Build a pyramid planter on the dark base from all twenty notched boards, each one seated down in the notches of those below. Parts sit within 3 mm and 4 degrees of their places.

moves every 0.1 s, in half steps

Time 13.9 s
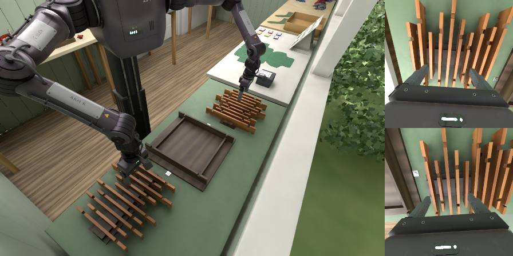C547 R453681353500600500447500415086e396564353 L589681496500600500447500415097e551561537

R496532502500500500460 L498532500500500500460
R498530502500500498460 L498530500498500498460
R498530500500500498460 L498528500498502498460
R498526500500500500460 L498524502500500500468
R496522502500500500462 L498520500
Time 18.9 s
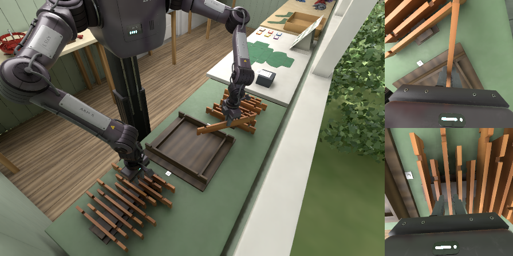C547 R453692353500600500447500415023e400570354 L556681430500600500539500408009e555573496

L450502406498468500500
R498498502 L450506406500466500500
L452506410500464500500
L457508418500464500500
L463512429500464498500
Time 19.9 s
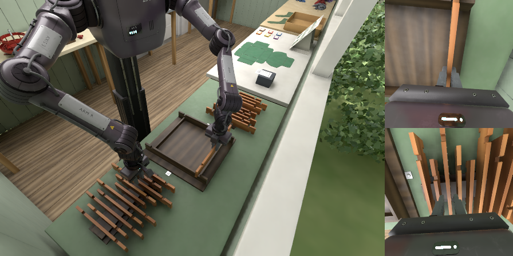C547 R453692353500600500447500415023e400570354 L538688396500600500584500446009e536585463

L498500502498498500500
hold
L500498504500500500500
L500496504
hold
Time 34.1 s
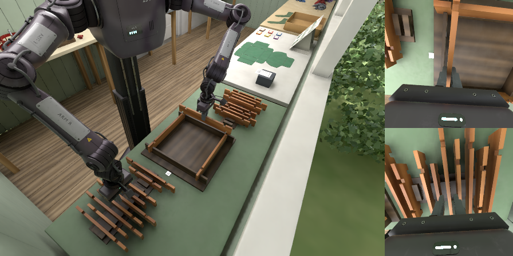C547 R440692334500600500446500416023e393567354 L526682442501600500447500415009e556571497

hold
hold
R500498502500500500500
hold
hold
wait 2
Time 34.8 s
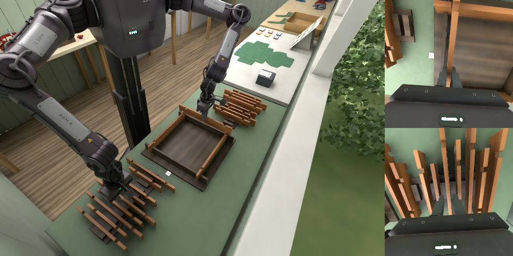C547 R441692333500600500447500415023e394567354 L526682442500600500447500415009e556571497

R500498506 L502500504
hold
hold
hold
R498514502 L500504502
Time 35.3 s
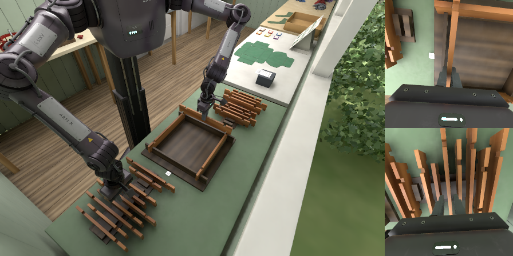C547 R441693334500600500447500415023e394567354 L527682443500600500447500415009e556571497

R498530502 L500510502
R498536504 L498514502
R500536502 L498516502
R500530502 L498518502
R500518502500500500478 L500516502
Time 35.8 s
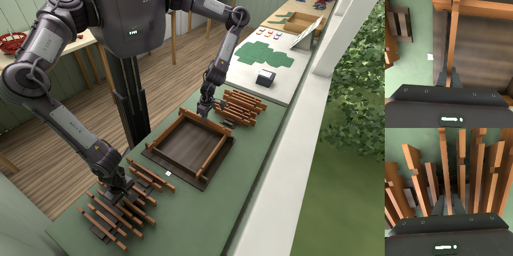C547 R441702334500600500447500415023e398573355 L527687442500600500447500415009e555573496

R500506502 L500514504
L500512504
R498498504 L500512502
L500510502
hold
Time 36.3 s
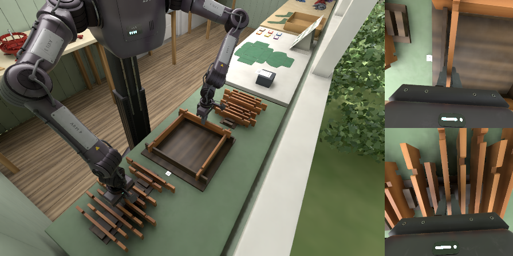C547 R440703334500600500447500415010e399574355 L527690443500600500447500415009e554575495

hold
L498502502500500500513
hold
hold
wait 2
L500500502
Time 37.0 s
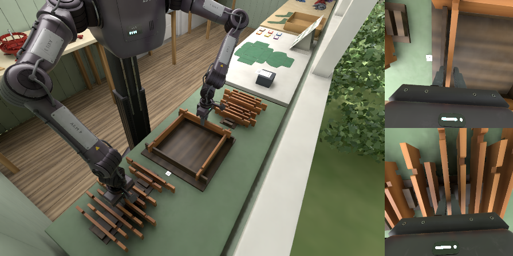C547 R440703334500600500447500415010e399574355 L527690442500600500447500415022e554575495

R500486502 L500486502
R500466502 L500464504
R500440504 L513450516
R504416508 L534448537
R521416525e474468497 L552458556
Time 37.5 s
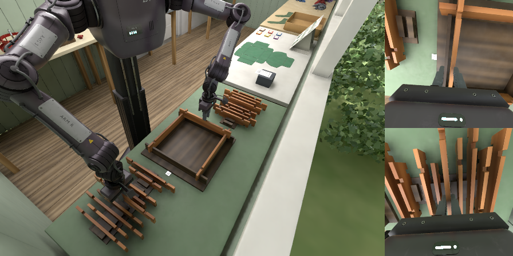C547 R441691334500600500447500415010e393567354 L530681446501600500447500415022e557569502

R546436552 L567478569
R563458572 L575494577
R573470575 L577500577
R573478577 L577502577e491476564
R571482579 L575502575
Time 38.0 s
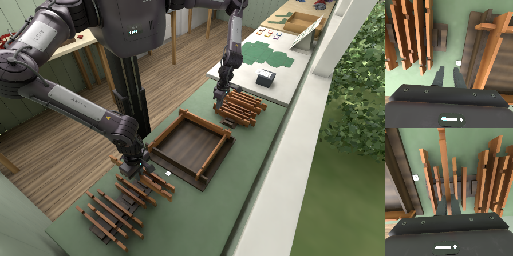C547 R458679352500600500447500415010e398565353 L551679466500600500447500415022e556562524

R571486579 L573502575
R569490579e578512507 L573506577
R569492579e581510511 L573508577
R571496577 L573510575
R571502577 L573510573
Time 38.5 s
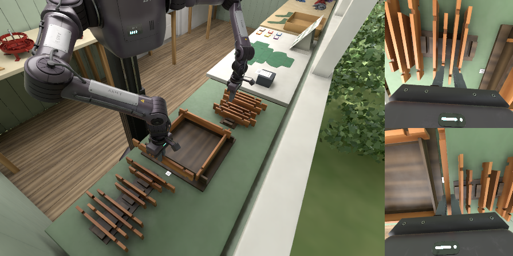C547 R478677373500600500447500415010e418569356 L572681487500600500447500415022e551560537

R569508575 L573512573
R555516562 L573514573
R538522543 L571516573
R519520523 L569518571
L565522567
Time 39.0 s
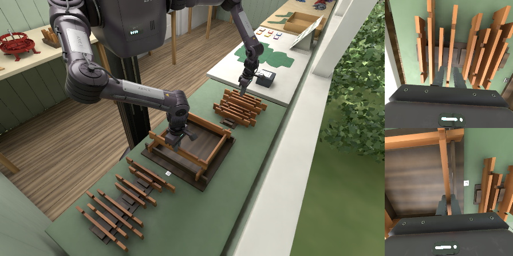C547 R492681388500600500447500415010e433575363 L593686507500600500447500415022e550561538

R496500500 L552526556
L536530537
L517524519500502500500
L504510508
hold
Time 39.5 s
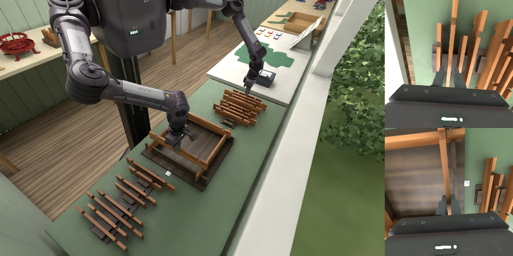C547 R492682388500600500447500415010e433575363 L602693516499600500446499416022e552567532

hold
hold
hold
hold
R496500498 L494496496
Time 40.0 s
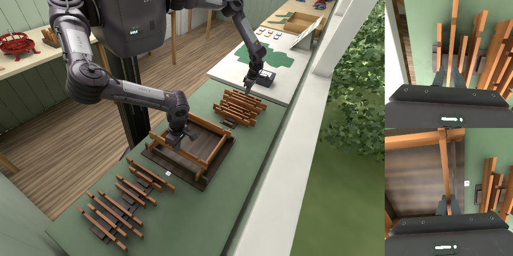C547 R492682388500600500447500415010e433575363 L602692516500600500446500416022e552567532

R496500496
hold
R496498500
hold
L498500502
R496504500 L496514502
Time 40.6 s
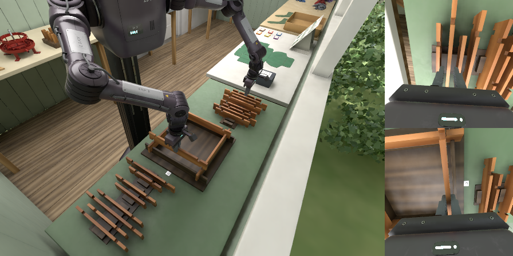C547 R492682388500600500447500415010e433575363 L602692516500600500446500416022e552567532

R496510498 L496528500
R498514498 L496534498
R498516500 L496534500
R498516500 L496528500
R496516500 L498518500500498498478
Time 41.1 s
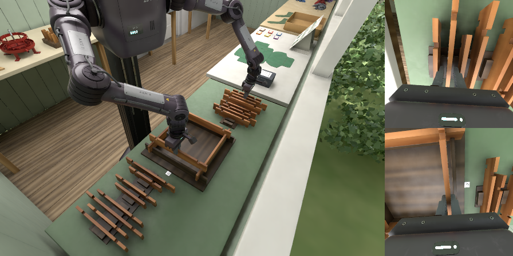C547 R492686387500600500447500415010e433577364 L601702516499600500446500416022e552573527

R496514502 L498506500
R496512500 L496500500
R498510500
R498510500
hold
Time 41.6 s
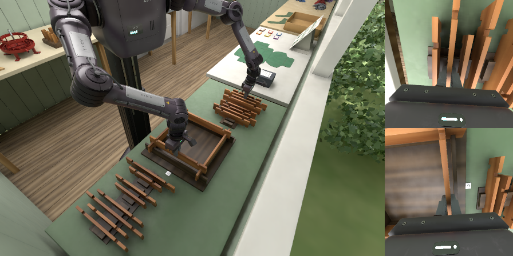C547 R492690387500600500447500415010e434579365 L601703516500600500447500415009e552574527

hold
hold
hold
R496502500500500500513
hold
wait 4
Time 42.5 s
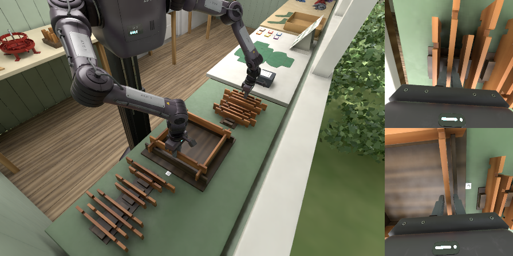C547 R492690387500600500447500415023e434579365 L601703516500600500447500415009e552574527

R498486500 L496486500
R498464500 L496466500
R488450488 L496442500
R469446469 L496420498500498500500
R450458448e449462468 L490422490500488500500
